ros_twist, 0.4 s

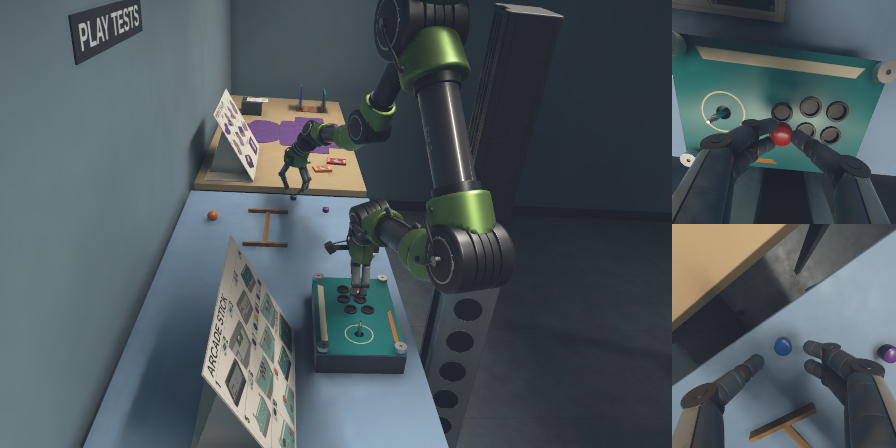R 454 -616 49, 0 0 -100, -96 26 0, 43, tips 0 -30 146, 12 29 147, -12 29 147. L 140 78 123, 0 0 -100, 26 -97 0, 14, tips 0 15 145, 12 -15 146, -12 -16 146. Base. Camera 81 1106 820, 10 -88 -46, -98 -16 8

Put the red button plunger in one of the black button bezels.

right_twist: {linear: {x: 0.000, y: 0.000, z: 0.000}, angular: {x: 0.00, y: 0.00, z: 0.00}}
right_gripper: {position: 0.043}
right_thumb: {thumb_x: 0.000, thumb_y: 0.000, thumb_z: 0.000}
right_index: {index_x: 0.000, index_y: 0.000, index_z: 0.000}
right_middle: {middle_x: 0.000, middle_y: 0.000, middle_z: 0.000}
left_twist: {linear: {x: 0.018, y: 0.008, z: -0.065}, angular: {x: 0.00, y: 0.00, z: 0.00}}
left_gripper: {position: 0.000}
left_thumb: {thumb_x: 0.000, thumb_y: 0.000, thumb_z: 0.000}
left_index: {index_x: 0.000, index_y: 0.000, index_z: 0.000}
left_middle: {middle_x: 0.000, middle_y: 0.000, middle_z: 0.000}
cmd_vel: {linear: {x: 0.000, y: 0.000}, angular: {z: 0.000}}
